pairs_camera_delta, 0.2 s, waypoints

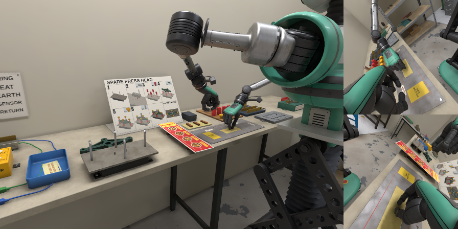R 332 72 1126, -5 96 29, -83 12 -55, 0, tips 15 36 124, 16 58 125, 6 43 74, -10 40 66, -22 39 60. L 187 -16 994, -2 95 31, -83 16 -54, 4, tips 18 -33 106, 18 -61 108, 7 -43 74, -10 -40 66, -22 -39 60. Base. Camera 424, 3 -95 -31

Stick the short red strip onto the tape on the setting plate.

R: position x=+0 y=-3 z=-2 rotation rx=-0.2 ry=-0.1 rz=+0.1 thumb thumb_x=+0 thumb_y=+0 thumb_z=+0 index index_x=+0 index_y=+0 index_z=+0 middle middle_x=+0 middle_y=+0 middle_z=+0 ring ring_x=+0 ring_y=+0 ring_z=+0 little little_x=+0 little_y=+0 little_z=+0 | L: position x=+0 y=+0 z=+1 grip=+1 thumb thumb_x=+0 thumb_y=+0 thumb_z=+0 index index_x=+0 index_y=+0 index_z=-1 middle middle_x=+0 middle_y=+0 middle_z=+0 ring ring_x=+0 ring_y=+0 ring_z=+0 little little_x=+1 little_y=+0 little_z=+0 | base forward=+0 left=+0 turn_left=+0.0
